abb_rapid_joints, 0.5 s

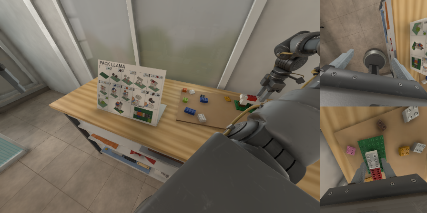R joints 23 121 -62 72 -63 37 26, 127 -825 102, 0 -1 -100, -54 84 -1, 45. L joints 135 -4 -146 51 -82 69 126, 608 169 303, 0 0 -100, 0 -100 0, 110. Torso joints 608. Base. Head -39 43. Camera 114 -53 489, 57 -46 -68, -63 -78 0
T_ROB_R: MoveAbsJ [22.8,120.6,-62.3,71.8,-63.4,37.3,25.9], vmax, fine, tool0;
T_ROB_R: g_MoveTo 44.8;
T_ROB_L: MoveAbsJ [134.8,-4.4,-146.3,51.3,-82.1,69.3,126.2], vmax, fine, tool0;
T_ROB_L: g_MoveTo 110.0;
Set_torso [607.7];
Set_base [0.0,0.0,0.0];
Set_head [-39.1,43.0];

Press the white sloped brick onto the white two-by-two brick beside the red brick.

T_ROB_R: MoveAbsJ [15.2,123.4,-53.9,75.4,-63.0,39.7,18.2], vmax, fine, tool0;
T_ROB_L: MoveAbsJ [134.8,-4.3,-146.0,51.4,-82.2,69.2,126.2], vmax, fine, tool0;
Set_head [-39.0,43.0];
